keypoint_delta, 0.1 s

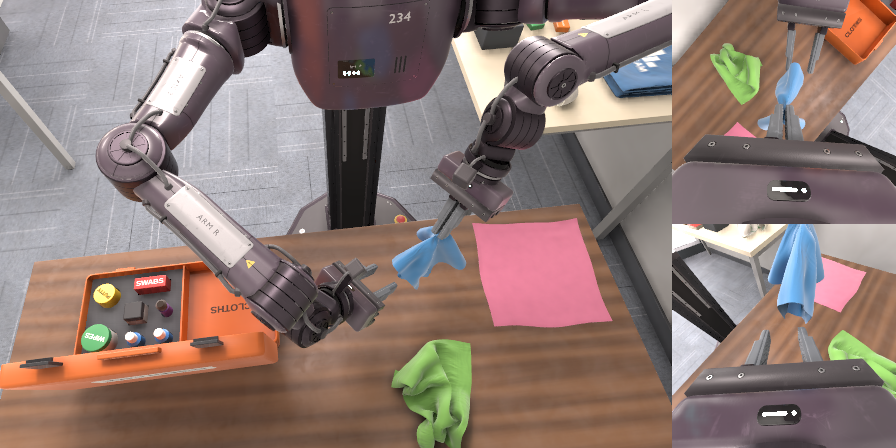R 67 763 330, 62 57 54, 67 -2 -74, 39. L 166 664 377, -34 89 -30, -67 0 74, 4. Base. Camera 939, -1 86 51, 100 2 0

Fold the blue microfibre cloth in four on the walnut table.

R490499521525489490511489490 L505488499493501513495501503 B500500500
